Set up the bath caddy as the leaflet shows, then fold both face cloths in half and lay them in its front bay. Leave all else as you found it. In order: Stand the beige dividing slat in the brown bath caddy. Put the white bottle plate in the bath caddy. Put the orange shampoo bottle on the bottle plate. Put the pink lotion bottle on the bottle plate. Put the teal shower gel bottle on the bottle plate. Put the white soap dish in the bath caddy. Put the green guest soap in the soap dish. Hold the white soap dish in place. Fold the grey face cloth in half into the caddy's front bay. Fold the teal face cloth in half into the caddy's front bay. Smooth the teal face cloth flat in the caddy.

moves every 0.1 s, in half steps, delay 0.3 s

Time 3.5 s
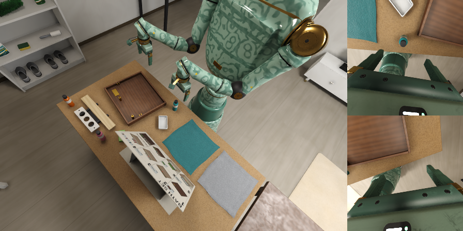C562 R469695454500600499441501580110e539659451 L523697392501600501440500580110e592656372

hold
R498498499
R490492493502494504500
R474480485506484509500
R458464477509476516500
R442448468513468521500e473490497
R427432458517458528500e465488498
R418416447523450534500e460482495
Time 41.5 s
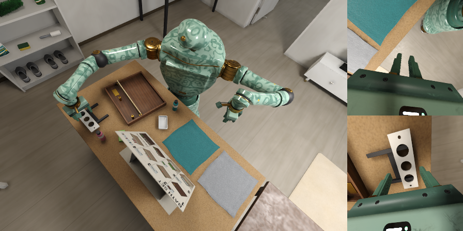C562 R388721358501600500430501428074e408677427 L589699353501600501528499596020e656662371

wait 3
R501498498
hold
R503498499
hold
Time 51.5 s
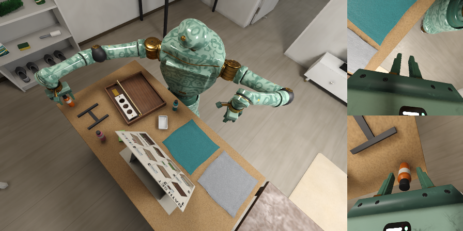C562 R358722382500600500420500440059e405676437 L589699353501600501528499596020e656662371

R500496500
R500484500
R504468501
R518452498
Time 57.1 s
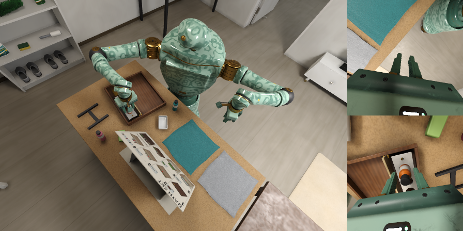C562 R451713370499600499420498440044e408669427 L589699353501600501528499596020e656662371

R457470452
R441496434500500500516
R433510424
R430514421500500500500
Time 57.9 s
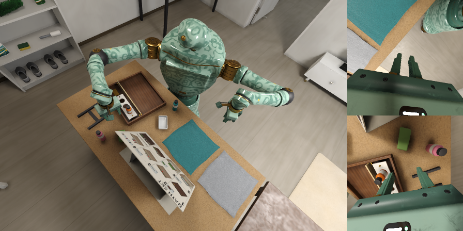C562 R431703347500600500420500440060e414666415 L589699353501600501528499596020e656662371

R454512447
R469508467
R484504484
hold
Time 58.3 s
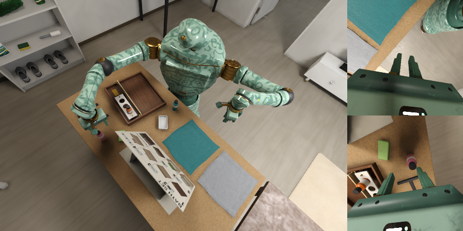C562 R419706333501600500420501440060e421668405 L589699353501600501528499596020e656662371

R498500499
hold
hold
hold
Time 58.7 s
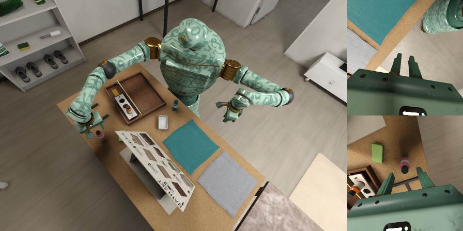C562 R416706330500600499420500440060e425668400 L589699353501600501528499596020e656662371

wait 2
R502508501502500501500
R504520501503500502500
R506534499
R503544499
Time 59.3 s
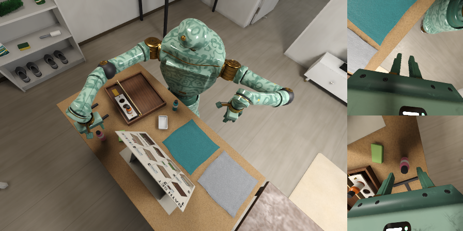C562 R416707330500600500420500440060e425668400 L589699353501600501528499596020e656662372

R499548502
R499542502
R502532501
R502520501
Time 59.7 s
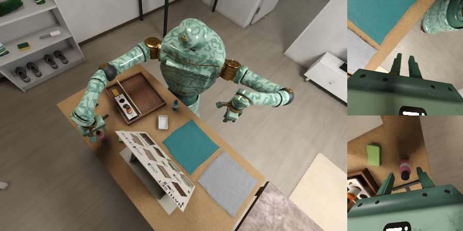C562 R417715329499600501420500440060e425672400 L589699353501600501528499596020e656662372

R502508501
R500502500
hold
R501498503500500500465
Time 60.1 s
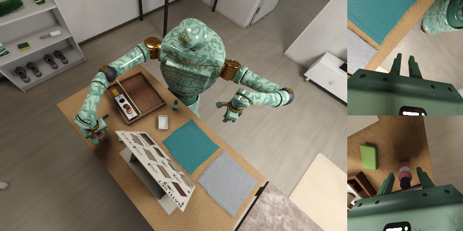C562 R417721329499600501420500440060e424676401 L589699353501600501528499596020e656662372

R501498503
hold
hold
R500496500
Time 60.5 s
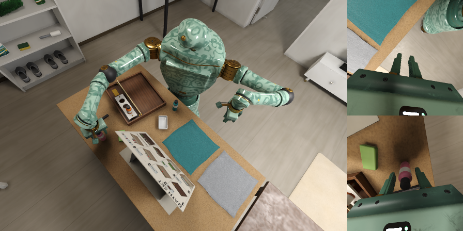C562 R417722330499600501420500440036e424676401 L589699353501600501528499596020e656662372

R500486500
R502472504
R513462521
R522466539
R531492562
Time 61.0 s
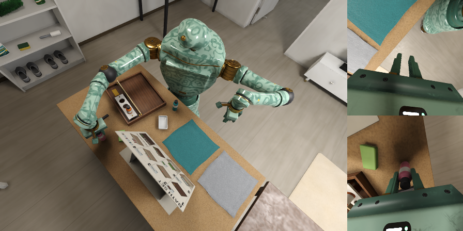C562 R417721329499600501420500440031e424675401 L589699353501600501528499596020e656662371

R540520577
R542534581
R539534574
R531526557
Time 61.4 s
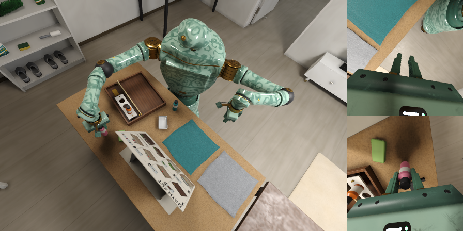C562 R421715337498600500420499440031e418674409 L589699353501600501528499596020e656662372

R520516538501500498500
R510510521
hold
hold
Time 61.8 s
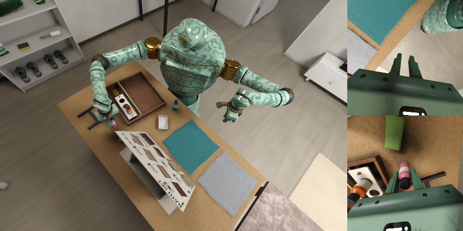C562 R429722352499600500420499440031e410677421 L589699353501600501528499596020e656662372

hold
R501500506e502498501 L501488503e501492503
R503482507501500498500e505480503 L501472503e500476507
R502460504e508460506 L499456504497500501500e499462509
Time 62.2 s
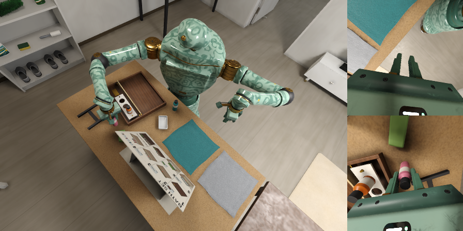C562 R430722354499600499420498440031e409677423 L589699353501600501528499596020e656662372

R501446503e511448505 L501446506e498454511
R501444503e511446505 L501444503e496450509
R500450500e511450505 L500450500e496450509
R500458500e511456502 L500458500e498456511
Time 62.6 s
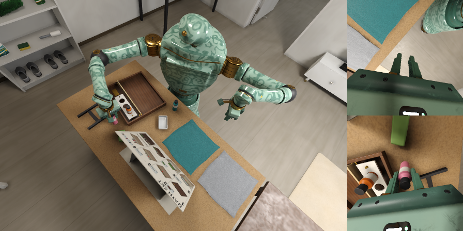C562 R431716355499600499420499440031e410672424 L589692354501600500528500596020e656657373

R500464500e511462502 L500464500e499460509
R500464500e511462502 L500464500e497460508
R500464500e511460502 L500464500500500500500e497460508
R500476500500500500500e511466502 L500476500e498466506
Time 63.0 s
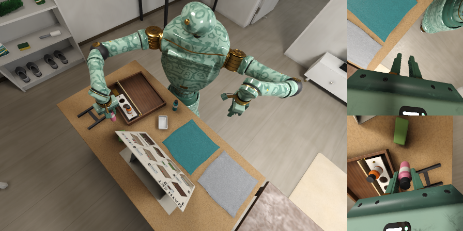C562 R431705355499600500420499440031e413661425 L589682353501600500528500596020e655646375

L501492498502500501500e501482506
Le499494502
L500500500500500500500
hold
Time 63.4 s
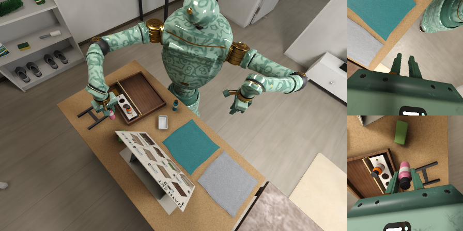C562 R431700354500600500420499440031e416652425 L589676353501600501528499596020e655637377

hold
R501482503
R503466507 L500498500
R514448526
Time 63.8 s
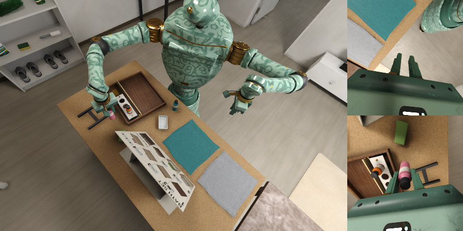C562 R431700354499600500420499440031e415653425 L589676353501600501528499596020e655637377

R527442549501500498500
R537462573
R546490586
R542514577
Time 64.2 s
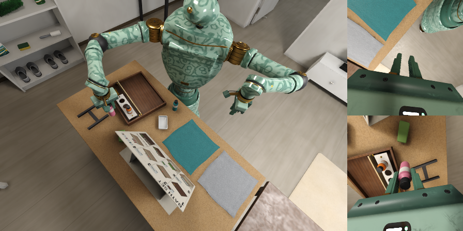C562 R433692358499600499420499440031e414649427 L589676353501600501528499596020e655637377

R532528560
R523536542
R514540526
R507544514
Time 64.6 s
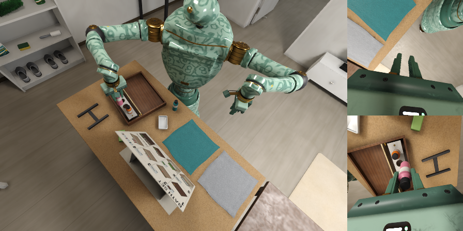C562 R442692375500600499420499440031e409647440 L589676353501600501528499596020e655637377

R503544509
R501538506
R501530503
R502516501
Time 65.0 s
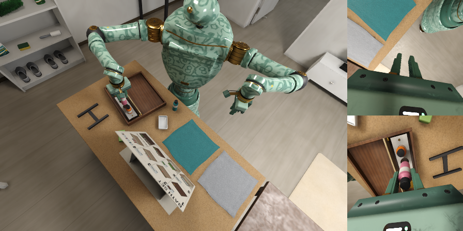C562 R444701379500600500420500440031e408650442 L589676353501600501528499596020e655637377

hold
R500498500
hold
hold
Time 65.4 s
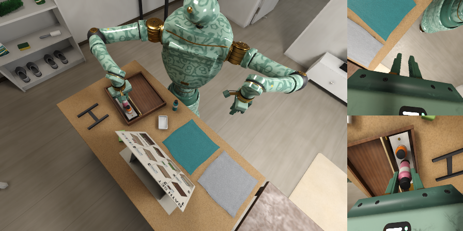C562 R444706379500600500420500440031e408653443 L589676353501600501528499596020e655637377

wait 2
R502504501
R502510501502500501500
R500514500
R500516500
R502520501
R502528501
